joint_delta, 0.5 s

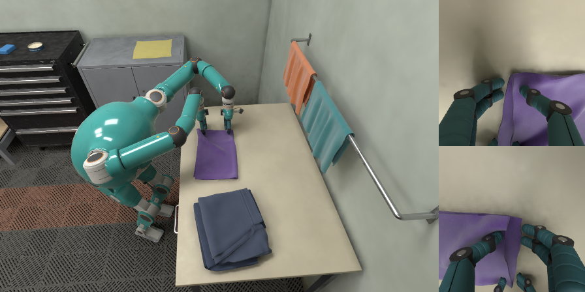R joints 137 -10 -71 61 86 -96 -12, 342 282 820, 16 -4 -99, -38 92 -10, 30, tips 0 -24 145, 12 25 146, -12 22 147. L joints 103 101 -67 115 -75 78 -28, 474 328 819, 6 -13 -99, 37 -92 15, 25, tips 0 21 146, 12 -20 146, -12 -21 146. Torso joints 304. Base. Camera 741 -662 1802, -21 64 -74, 95 31 0

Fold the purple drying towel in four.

R506494489491500480495485t500508500i500493501m500491500 L484516502500528452476483t500491500i500508501m500508501 B500500500
